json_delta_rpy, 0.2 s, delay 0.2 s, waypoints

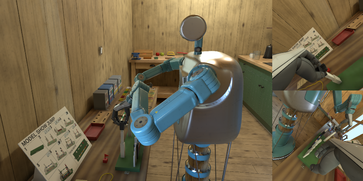R 370 -259 164, 0 0 -100, -4 100 0, 33, tips 15 23 124, 21 70 125, 4 71 125. L 430 93 234, 0 -2 -100, -100 -2 0, 17, tips 15 -29 124, 21 -60 126, 4 -61 125. Base. Camera 208 1074 725, 14 -94 -30, -99 -14 -1

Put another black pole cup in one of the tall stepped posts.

{"right": {"position": {"x": 0.0, "y": -0.3, "z": -0.3}, "rotation": {"roll": 0.2, "pitch": 0.2, "yaw": 0.6}, "grip": 0.35, "thumb": {"thumb_x": 0.1, "thumb_y": 0.1, "thumb_z": 0.0}, "index": {"index_x": 0.0, "index_y": 0.1, "index_z": 0.0}, "middle": {"middle_x": 0.0, "middle_y": 0.1, "middle_z": 0.0}}, "left": {"position": {"x": 0.5, "y": 0.6, "z": -0.5}, "grip": 0.03, "thumb": {"thumb_x": 1.9, "thumb_y": -17.0, "thumb_z": -4.8}, "index": {"index_x": -0.7, "index_y": 12.0, "index_z": -4.0}, "middle": {"middle_x": 0.2, "middle_y": 5.5, "middle_z": -2.1}}, "base": {"forward": 0.0, "left": 0.1, "turn_left": 0.0}}
